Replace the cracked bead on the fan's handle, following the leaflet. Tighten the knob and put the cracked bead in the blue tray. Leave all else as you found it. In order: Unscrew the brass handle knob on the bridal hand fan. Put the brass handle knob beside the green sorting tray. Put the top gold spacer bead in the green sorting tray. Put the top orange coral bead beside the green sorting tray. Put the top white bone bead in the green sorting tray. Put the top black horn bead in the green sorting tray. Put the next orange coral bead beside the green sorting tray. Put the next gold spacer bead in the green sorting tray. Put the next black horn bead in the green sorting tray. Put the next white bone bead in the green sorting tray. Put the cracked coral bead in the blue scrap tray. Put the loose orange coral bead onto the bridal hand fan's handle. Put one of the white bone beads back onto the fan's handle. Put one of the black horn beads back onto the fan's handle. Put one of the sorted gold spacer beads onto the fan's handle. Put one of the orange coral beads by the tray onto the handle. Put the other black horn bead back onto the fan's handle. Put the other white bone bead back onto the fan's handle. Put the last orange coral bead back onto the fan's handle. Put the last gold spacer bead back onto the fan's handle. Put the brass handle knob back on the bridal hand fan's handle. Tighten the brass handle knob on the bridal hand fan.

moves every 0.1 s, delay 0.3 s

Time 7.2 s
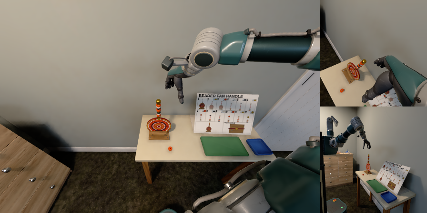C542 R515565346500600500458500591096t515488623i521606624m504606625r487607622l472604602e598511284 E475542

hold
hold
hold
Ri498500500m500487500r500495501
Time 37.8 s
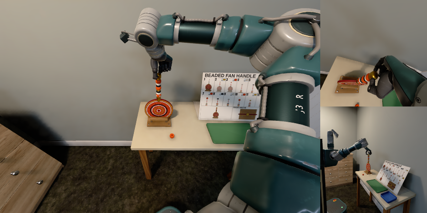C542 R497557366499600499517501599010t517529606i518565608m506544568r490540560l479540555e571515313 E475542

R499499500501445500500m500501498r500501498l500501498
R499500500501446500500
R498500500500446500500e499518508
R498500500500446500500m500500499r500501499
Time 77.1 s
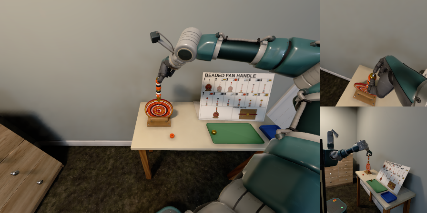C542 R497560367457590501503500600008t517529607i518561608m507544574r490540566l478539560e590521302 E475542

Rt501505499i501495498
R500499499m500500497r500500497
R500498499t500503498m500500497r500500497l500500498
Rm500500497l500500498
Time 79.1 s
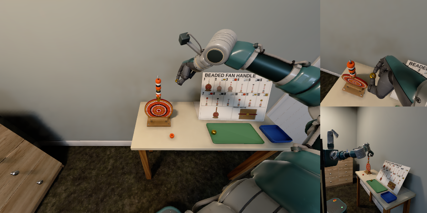C542 R523565361457590502506500600008t517530607i518561608m507544568r490541560l478540554e608546289 E475542

R538540489500502499500e503564467
R538540489500502499500e499559464
R538540490500502499500
R537540490500502499500m500500501
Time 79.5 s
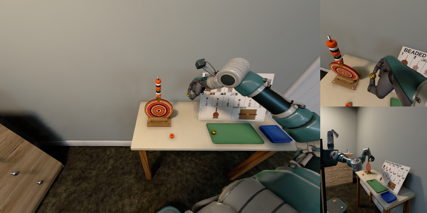C542 R539582357457590503508500600008t517530607i518561608m507544567r490542560l478540554e612574278 E475542

R537540490500502499500
R538540489500502499500t499503498i501495497m499500500r499500499
R538540489500502500500m500500498l500501499
R538540490500503500500t499504498i501494497r500501498l500501498e491520463
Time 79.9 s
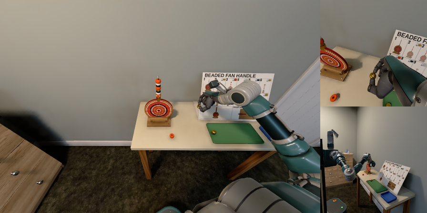C542 R554598354458591504511500599008t517530607i518561608m507544567r490542560l478540554e609593263 E475542

R538540490t500504498m500500497r500501497
R537539490500502499500i501493497m500501498l500501498
R534537490500502499500t501504497m500501498
R530532492
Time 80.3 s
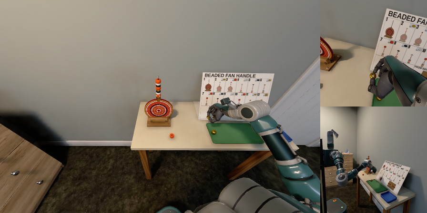C542 R570615350457590505514500599008t516530607i518561608m507544565r490543558l478541552e605602247 E475542

R522523494
R513515496500501500500
R506507498
Rt500503498i501495498
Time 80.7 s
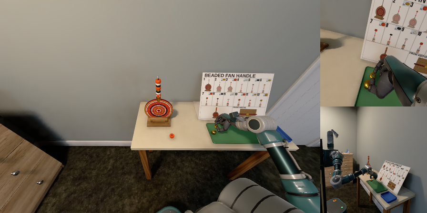C542 R582628347458590506515500599008t517530607i518561608m506545563r490543557l478542551e602606239 E475542

Rt500501498i501497498m500500501r500500501l501499501
Rm500499503r500499502l501499502
hold
Rm500499503r500499502l500499502
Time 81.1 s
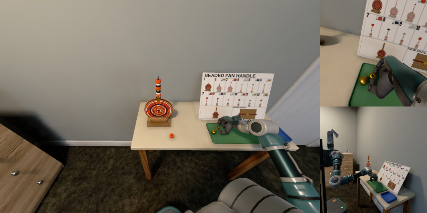C542 R584630347458590507516500599008t517530607i518561608m506545563r490543557l478542551e601607238 E475542

hold
R498500501
hold
R499499500
hold
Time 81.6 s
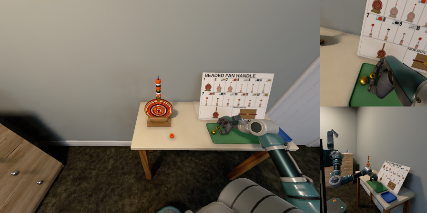C542 R584630347458590507516500599008t517530607i518561608m506544567r490541559l478540554e602607238 E475542

hold
R499501499
R499503499
R500504499
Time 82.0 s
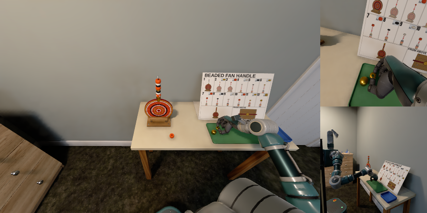C542 R583630347458590507516500599008t517530607i518561608m506544567r490541559l478540554e602607239 E475542

R500504499
R500504499
R500505499
R500505499
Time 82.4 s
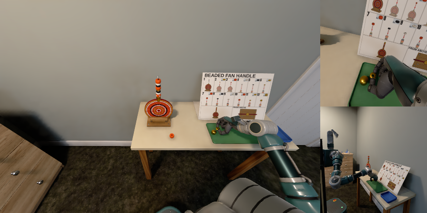C542 R584632347458590507516500599008t517530607i518561608m506544567r490541559l478540554e601607238 E475542

R499505499
R499505499
R499505499
R499505500
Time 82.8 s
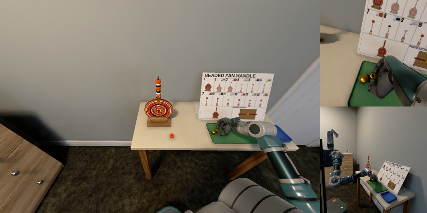C542 R584634346458590507516500599008t517530607i518561608m506544567r490541559l478540554e601608237 E475542

R499505500
R499505500
R499499500t499502499i500496499
Rl501500500
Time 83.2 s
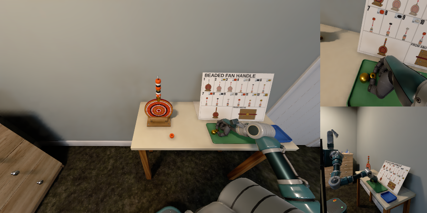C542 R584636346458590507516500599008t517530606i518561608m506544567r490541559l478540554e600609237 E475542

hold
hold
hold
hold
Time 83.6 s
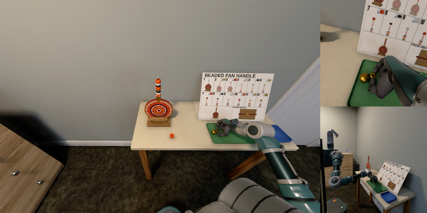C542 R584636347458590507516500599007t517530607i518561608m506544567r490541560l479540554e600608237 E475542

R500500499500501500500t500501499i501497499
R500499499t500501500i500499500
Rt500499500i500501500
R499498500t500498500i500502500
R499493500t500497500i500502500
R497485500t499496500i499505500m500500501r500500501l500500501
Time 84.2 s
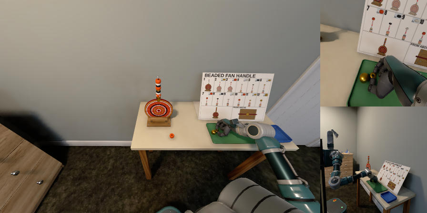C542 R584636346458590507517500599008t517530607i518562609m506544567r490541560l479540554e600609237 E475542

R489475503t499492500i498509499m500500504r500499503l500500502
R479466506500499500500i499509499m500500505r500499505l500500503
R468461510500498500500t500495500m500500505
R460461511500498500500l500500502
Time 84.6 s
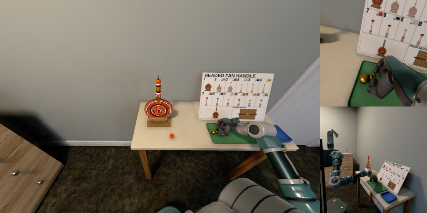C542 R583632346458590507517500599013t516526607i517566608m506544568r490541560l479540555e601607238 E475542

R456462512500497500500m500500502r500500502l500500502
R455462513500497500500
R456461513500497500500e511477539
R456461512500497500500l501499501e511472541
